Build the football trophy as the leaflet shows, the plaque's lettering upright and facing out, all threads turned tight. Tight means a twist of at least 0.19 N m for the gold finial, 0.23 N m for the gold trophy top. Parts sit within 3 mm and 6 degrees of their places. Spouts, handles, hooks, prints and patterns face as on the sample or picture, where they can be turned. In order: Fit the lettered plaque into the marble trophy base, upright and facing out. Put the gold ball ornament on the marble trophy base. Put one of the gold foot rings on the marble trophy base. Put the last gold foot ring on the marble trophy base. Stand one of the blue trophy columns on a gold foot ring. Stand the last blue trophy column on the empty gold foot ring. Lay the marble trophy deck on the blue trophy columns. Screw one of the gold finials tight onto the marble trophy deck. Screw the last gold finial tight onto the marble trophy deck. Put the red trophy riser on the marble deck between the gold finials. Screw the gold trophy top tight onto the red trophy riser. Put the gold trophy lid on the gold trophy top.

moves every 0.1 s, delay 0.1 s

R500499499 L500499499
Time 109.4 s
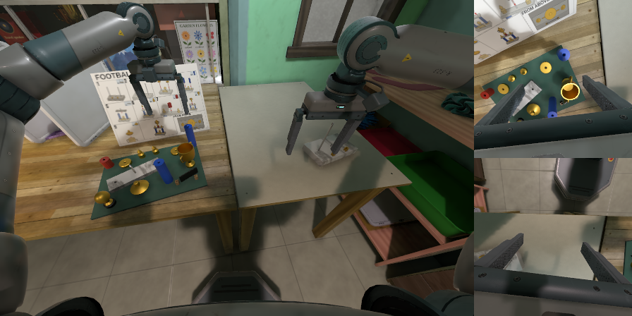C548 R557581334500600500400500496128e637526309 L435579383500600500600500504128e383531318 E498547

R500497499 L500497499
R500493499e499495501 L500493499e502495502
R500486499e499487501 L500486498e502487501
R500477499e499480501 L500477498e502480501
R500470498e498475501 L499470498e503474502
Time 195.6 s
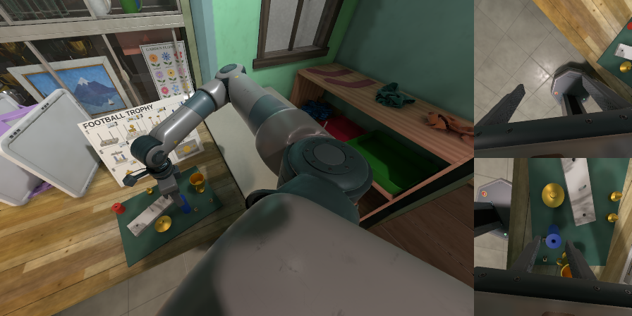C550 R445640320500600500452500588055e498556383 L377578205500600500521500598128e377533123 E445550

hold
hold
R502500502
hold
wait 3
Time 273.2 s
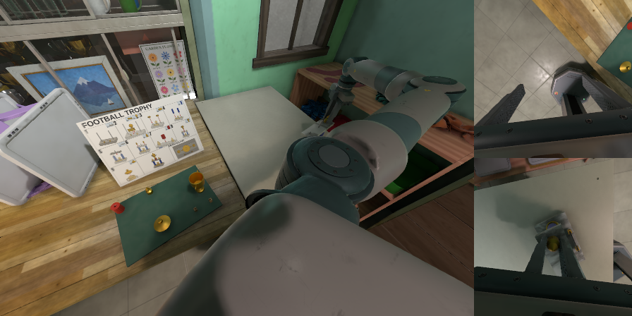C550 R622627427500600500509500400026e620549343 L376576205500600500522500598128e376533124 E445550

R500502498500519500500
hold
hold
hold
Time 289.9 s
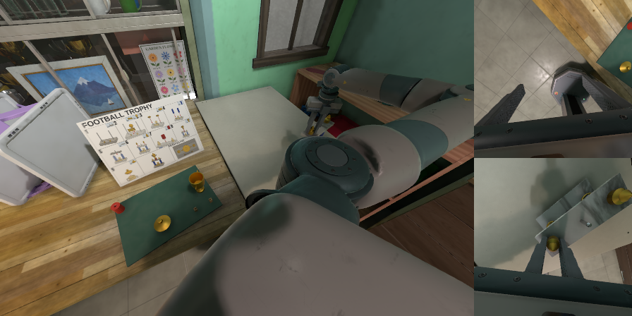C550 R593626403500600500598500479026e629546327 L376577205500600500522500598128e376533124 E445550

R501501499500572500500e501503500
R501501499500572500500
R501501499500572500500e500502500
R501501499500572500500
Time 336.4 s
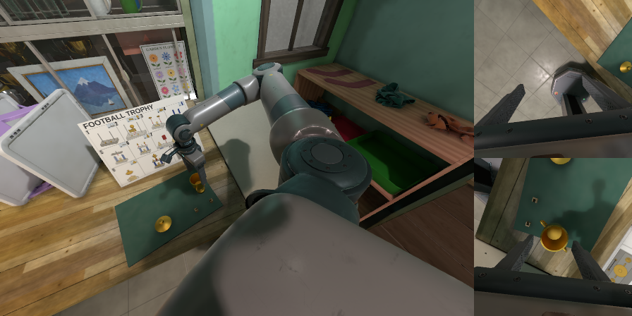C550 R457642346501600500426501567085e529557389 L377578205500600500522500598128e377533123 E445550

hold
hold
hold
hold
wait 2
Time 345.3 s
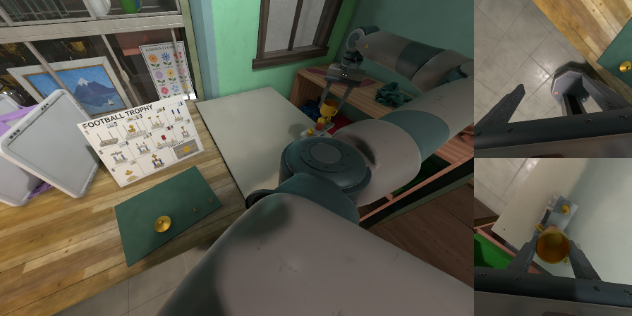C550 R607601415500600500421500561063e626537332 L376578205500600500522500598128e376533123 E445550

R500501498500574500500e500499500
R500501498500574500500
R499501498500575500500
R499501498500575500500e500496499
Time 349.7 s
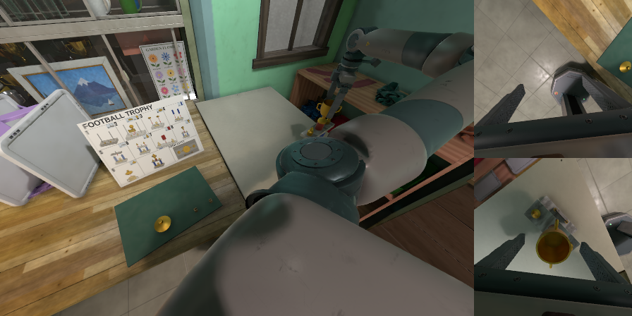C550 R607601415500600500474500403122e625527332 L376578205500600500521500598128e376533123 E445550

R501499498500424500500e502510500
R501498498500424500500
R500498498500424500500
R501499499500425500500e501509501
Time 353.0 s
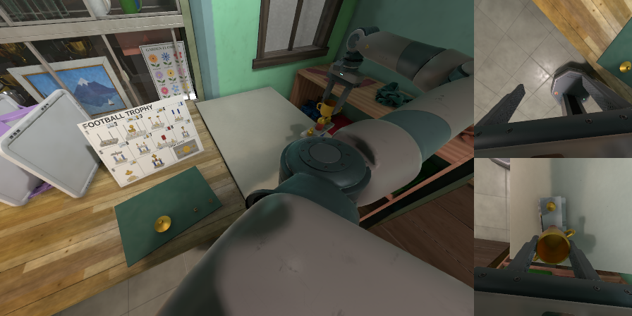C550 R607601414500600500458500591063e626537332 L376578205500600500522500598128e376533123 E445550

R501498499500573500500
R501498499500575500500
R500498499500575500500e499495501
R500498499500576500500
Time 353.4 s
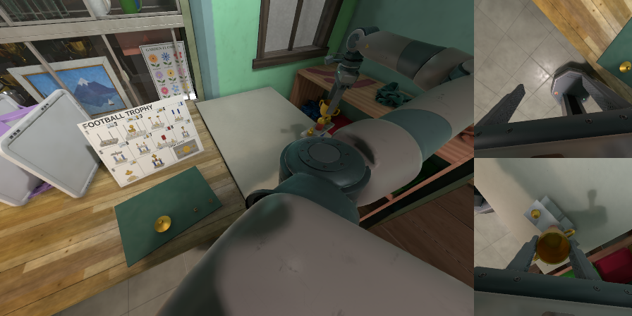C550 R607601414500600500536500593063e626536332 L376578205500600500522500598128e376533123 E445550

R500498499500576500500e499496501
R500498499500576500500
R500498499500576500500
R500498498500576500500e499493500
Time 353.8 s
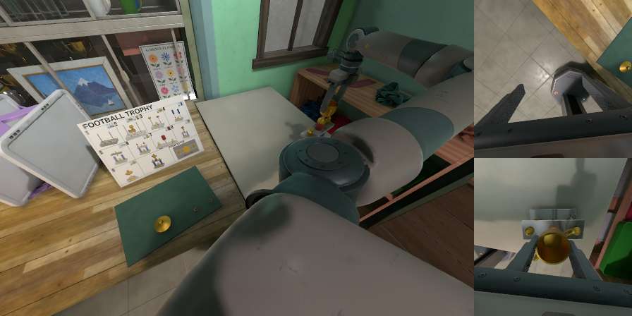C550 R607601414500600500588500548063e626534332 L376578205500600500522500598128e376533123 E445550

R500498498500576500500
R500498498500576500500e499495501
R500498498500576500500
R500498499500576500500e499494500
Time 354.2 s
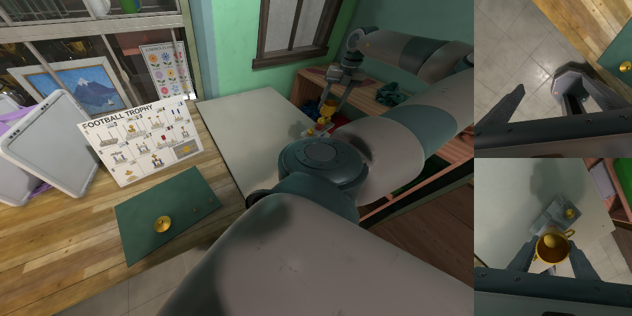C550 R607601414500600500592500460063e626531332 L376578205500600500522500598128e376533123 E445550

R500498499500575500500
R500498499500575500500e499493499
R500498499500576500500
R500498499500576500500e498492500
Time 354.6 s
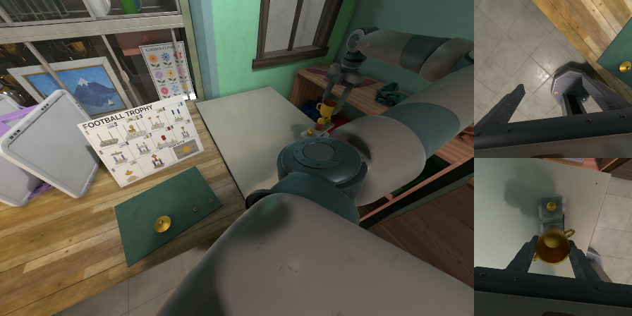C550 R607601414500600500544500410063e625529332 L376578205500600500522500598128e376533123 E445550

R500498499500576500500
R500498499500575500500e497490502
R500498499500572500500
R500498499500565500500e497490502
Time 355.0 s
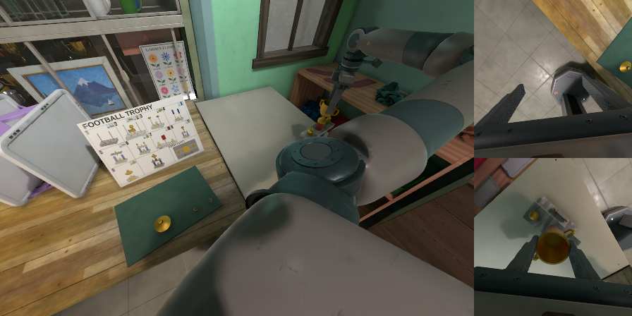C550 R607601414500600500457500410063e625526331 L376578205500600500522500598128e376533123 E445550

R500498499500547500500
hold
hold
hold
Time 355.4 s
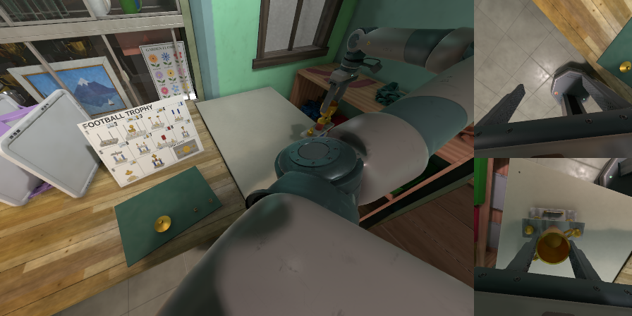C550 R607601414500600500415500447063e624524331 L376578205500600500522500598128e376533123 E445550

hold
hold
R500498500500500500540
R500498500500500500540
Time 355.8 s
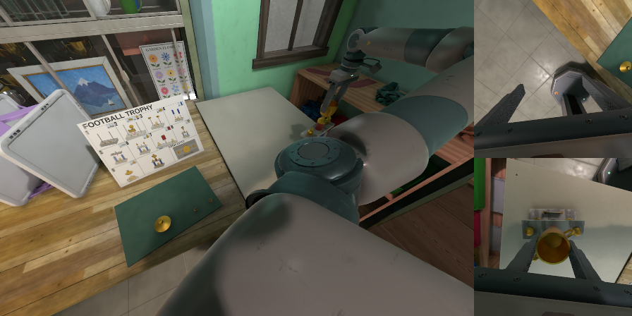C550 R607601414500600500413500450063e624524331 L376578205500600500522500598128e376533123 E445550

R500498499500500500540
R500499498500499500525
hold
hold
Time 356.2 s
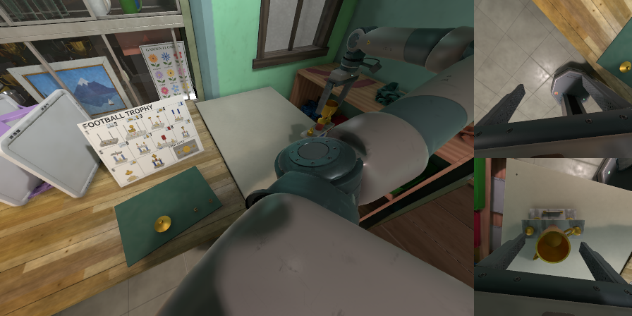C550 R607601415500600500413500451120e624523332 L376578205500600500522500598128e376533123 E445550

R501499499500497500500
R500499499500481500500
R500499499500462500500e502508500
R500499499500445500500
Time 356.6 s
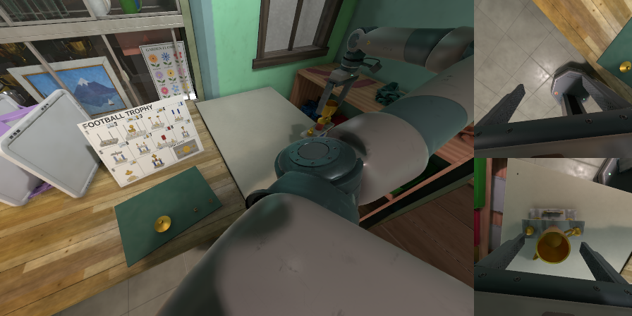C550 R607601414500600500414500449122e624524332 L376578205500600500522500598128e376533123 E445550

R501499498500435500500e503512500
R501499498500430500500
R501499498500427500500e502510500
R500499498500426500500
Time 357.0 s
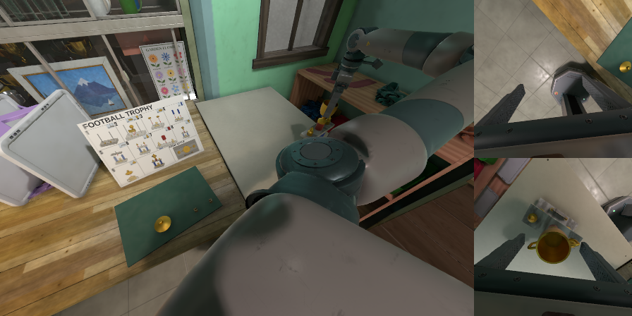C550 R607601414500600500463500407122e625527331 L376578205500600500522500598128e376533123 E445550

R500499499500426500500e502512500
R500499499500426500500
R501499498500427500500
R501499498501427500500e502508499
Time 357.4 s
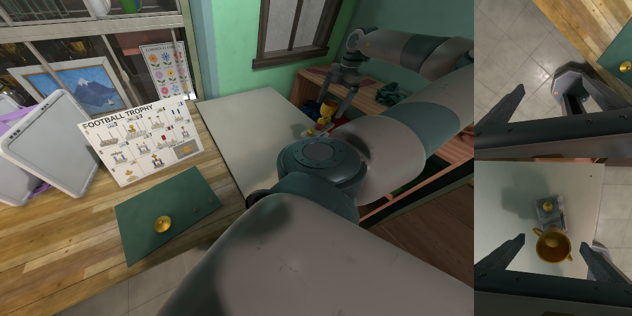C550 R607601414500600500539500408122e625530332 L376578205500600500522500598128e376533123 E445550

R501498498501426500500
R501498498500426500500e501509501
R501498498500426500500
R500499499500426500500
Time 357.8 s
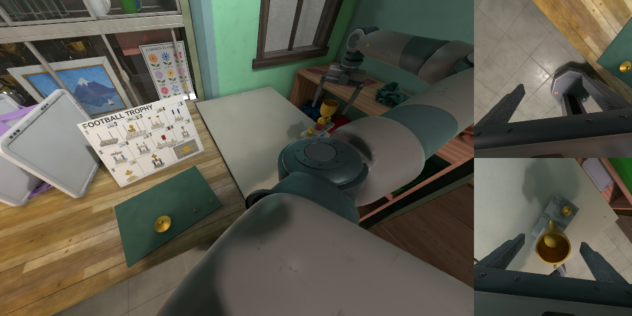C550 R607601414500600500589500454122e626532331 L376578205500600500522500598128e376533123 E445550

R500499499500426500500e501507500
R500499499500426500500
R501499498500427500500e501508501
R501499498500427500500
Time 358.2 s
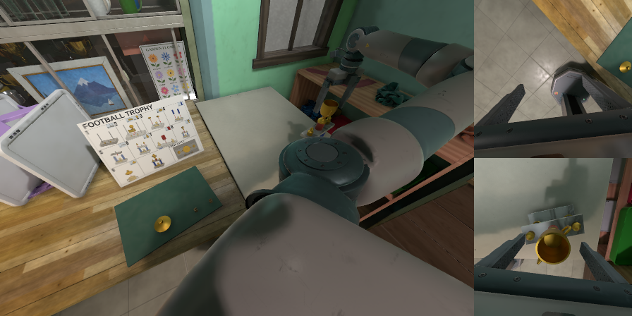C550 R607601414500600500592500539122e626534332 L376578205500600500522500598128e376533123 E445550

R501499499500427500500e500506502
R500499499500426500500
R500499499500426500500e500507502
R500499499500426500500
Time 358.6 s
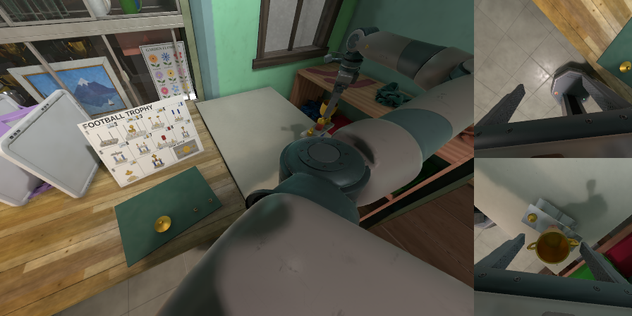C550 R607601414500600500547500588122e626536332 L376578205500600500522500598128e376533123 E445550

R500499498500426500500
R501499498500426500500e500506502
R501498498500426500500
R500498499500426500500
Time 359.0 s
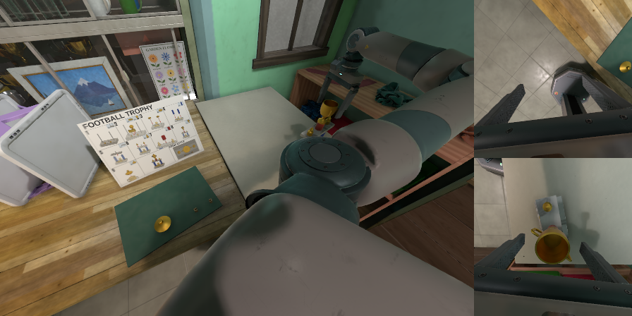C550 R607601414500600500461500592122e626537332 L376578205500600500522500598128e376533123 E445550

R500499499500427500500e500504501
R500499499500431500500
R501499498500438500500
R501499498500456500500
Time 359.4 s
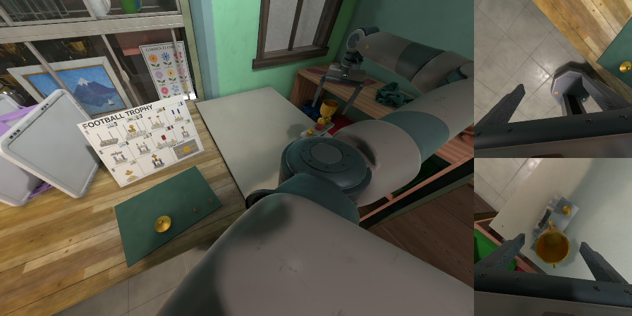C550 R607601415500600500408500539122e626538332 L376578205500600500521500598128e376533123 E445550

R501499498500474500500
hold
hold
hold
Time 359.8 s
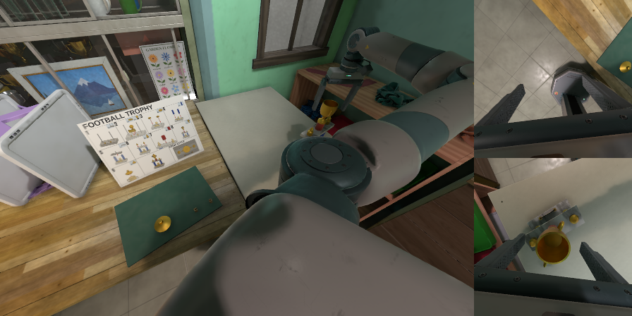C550 R607601414500600500400500501122e626538332 L376578205500600500522500598128e376533123 E445550

hold
R500498499500500500460
R500498499500500500460
R500499498500500500460
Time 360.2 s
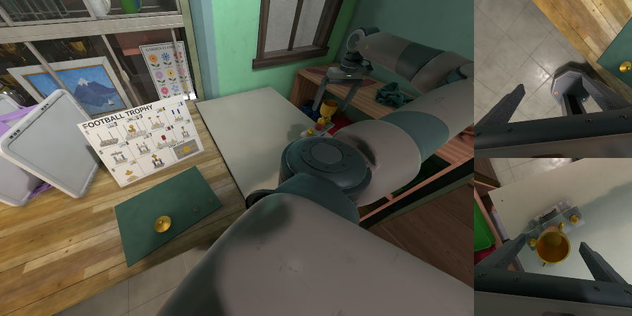C550 R607601414500600500400500500119e626538332 L376578205500600500522500598128e376533123 E445550

R501499498500500500460
R501499498500500500460e500504501
R500499498500500500490
R500499498500503500490
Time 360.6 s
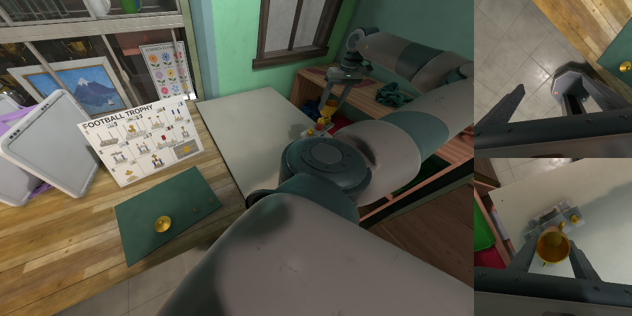C550 R607601414500600500400500500063e626538332 L376578205500600500522500598128e376533123 E445550

R500499498500519500490
R500499498500538500500
R500499498500556500500e500497499
R500499498500566500500
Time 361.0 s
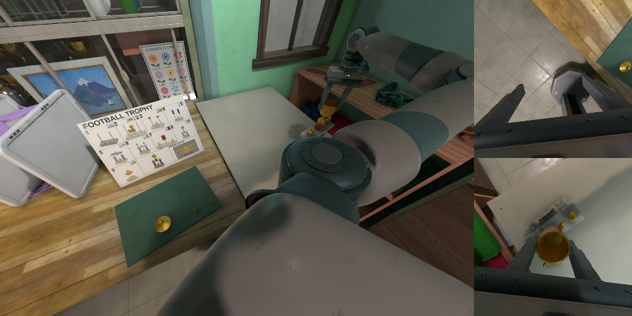C550 R607601414500600500402500522063e626538332 L376578205500600500521500598128e376533123 E445550

R500499498500571500500e500499500
R500499498500572500500
R500499498500573500500e500499500
R500499499500573500500
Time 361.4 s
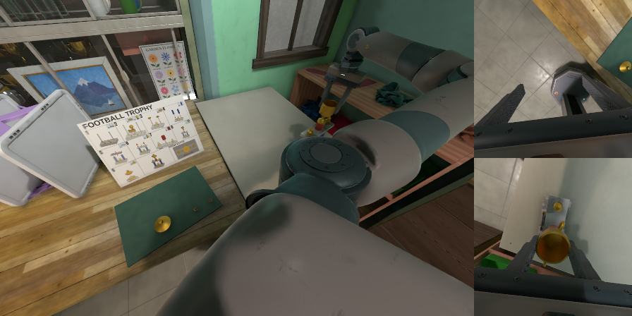C550 R607601414500600500435500576063e626538332 L376578205500600500522500598128e376533123 E445550

R500499499500574500500
R500499499500574500500e499497502
R500499499500574500500
R500499499500574500500
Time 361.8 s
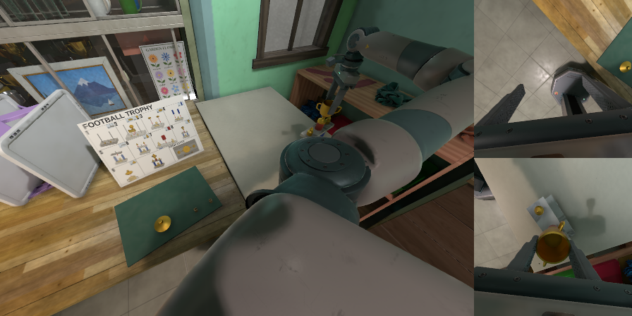C550 R607601415500600500508500600063e626536332 L376578205500600500522500598128e376533123 E445550

R500499499500574500500e499494501
R500499499500574500500
R500499499500574500500e499497502
R500499499500574500500
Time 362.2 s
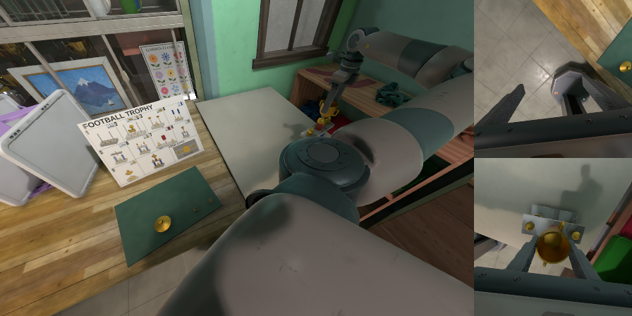C550 R607601414500600500582500557063e626535332 L376578205500600500522500598128e376533123 E445550

R500499500500574500500
R500499500500574500500e499496501
R500499500500574500500
R500499500500573500500
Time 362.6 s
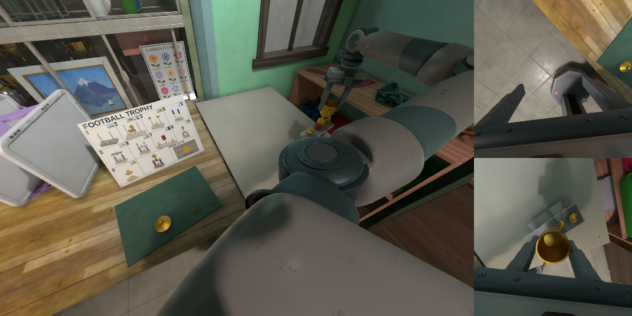C550 R607601414500600500598500483063e626533332 L376578205500600500522500598128e376533124 E445550

R501499500500573500500e498493502
R501499500500574500500
R501499500500574500500e499494499
R501499500500574500500
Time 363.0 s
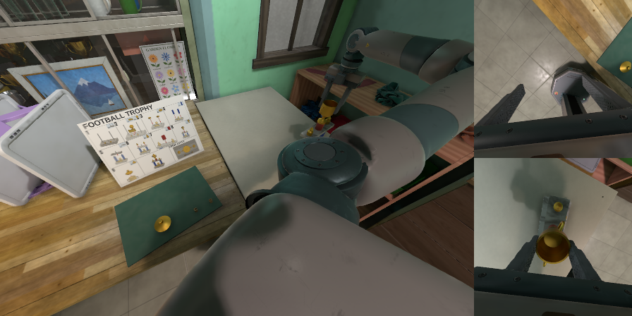C550 R607601414500600500566500425063e626531332 L376578205500600500521500598128e376533124 E445550

R501499499500574500500
R501499499500574500500e498491500
R501499499500574500500
R501499499500573500500e498492500
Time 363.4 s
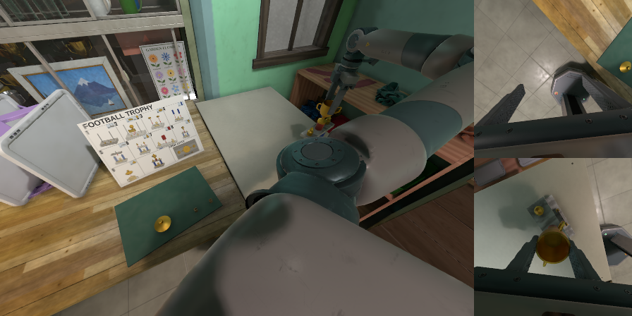C550 R607601414500600500483500401063e625528332 L376578205500600500522500598128e376533123 E445550

R501499499500570500500
R501499499500563500500
R501499499500545500500e499495500
R501499499500526500500
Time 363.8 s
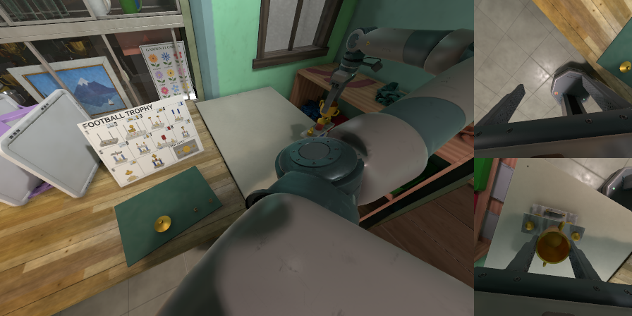C550 R607601414500600500422500437063e624525332 L376578205500600500522500598128e376533123 E445550

hold
hold
hold
hold
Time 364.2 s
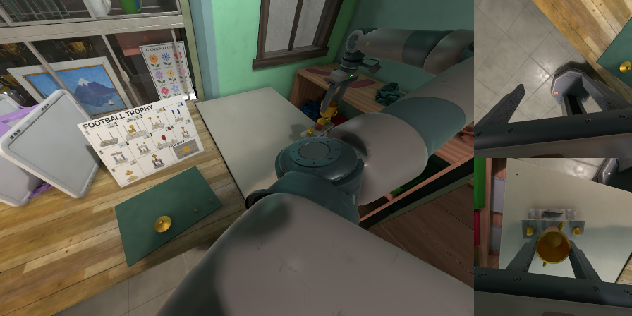C550 R607601415500600500413500450063e624525332 L376578205500600500522500598128e376533123 E445550

R501499499500500500540
R501499499500500500540
R501499499500500500540
R500499498500500500528
hold
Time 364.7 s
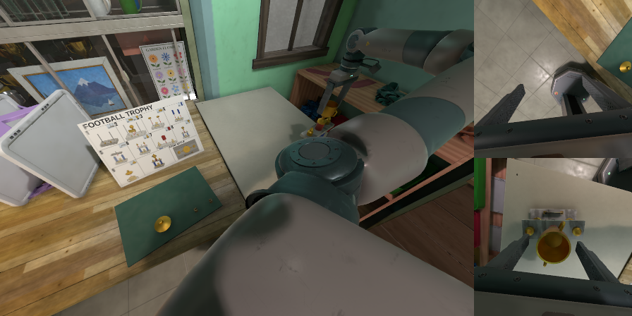C550 R607601415500600500413500450103e624525332 L376578205500600500522500598128e376533123 E445550

hold
R500498498500497500500
R500499499500482500500
R500499499500463500500
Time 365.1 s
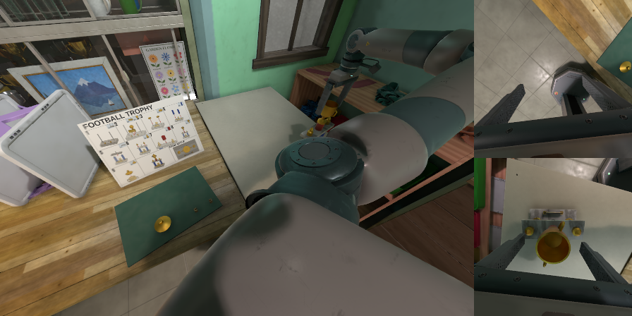C550 R607601414500600500413500450122e624525332 L376578205500600500521500598128e376533123 E445550

R500499499500446500500e502509499
R501499499500436500500
R500499499500431501500
R501499498500429501500e503511498
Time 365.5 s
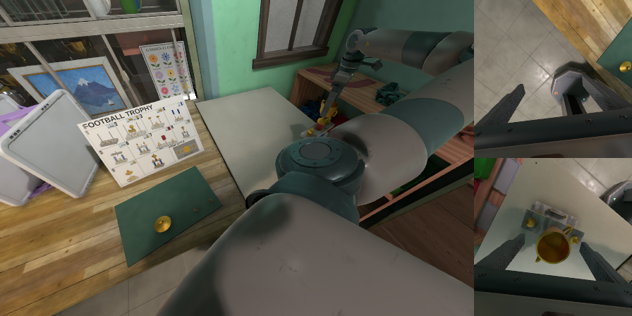C550 R607601414500600500445500416122e625526332 L376578205500600500522500598128e376533123 E445550

R501499498500428500500
R501499498501428500500
R500499498501428500500e502509500
R500498498500428500500
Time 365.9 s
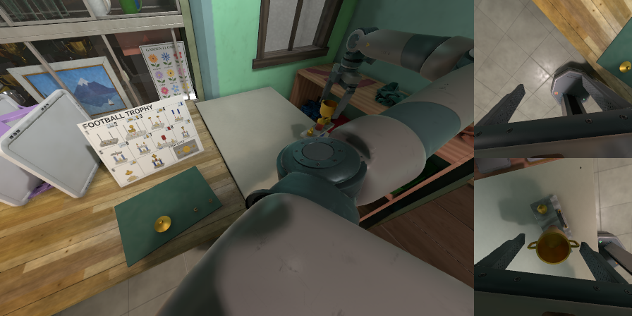C550 R607601414500600500518500402122e625529332 L376578205500600500522500598128e376533123 E445550

R500498499500428500500e501510501
R501499499500428500500
R501499499500428500500
R501499498500428500500e501508501
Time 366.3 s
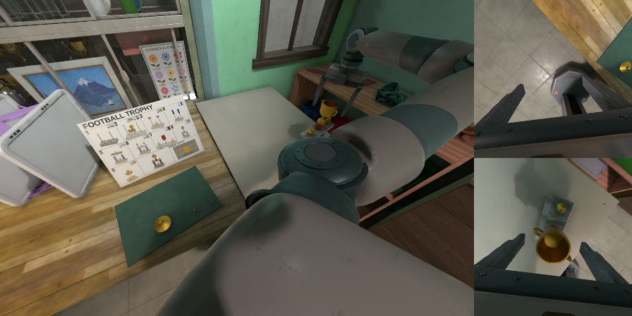C550 R607601415500600500581500441122e626532332 L376578205500600500522500598128e376533123 E445550

R500499498500428500500
R500499498500428500500
R500499499500428500500e501507499
R500499499500428500500
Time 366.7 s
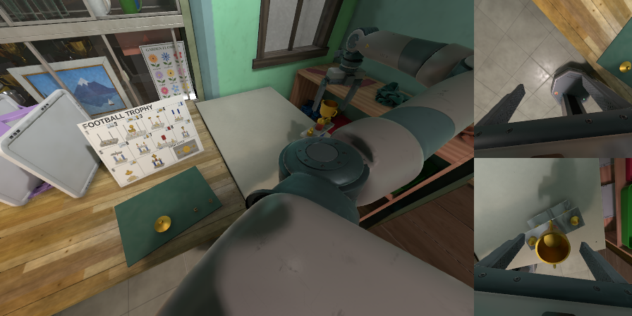C550 R607601414500600500599500514122e626533332 L376578205500600500522500598128e376533123 E445550

R500499499500428501500
R501499498500429500500e501507500
R501499498500429500500
R501498498500428500500
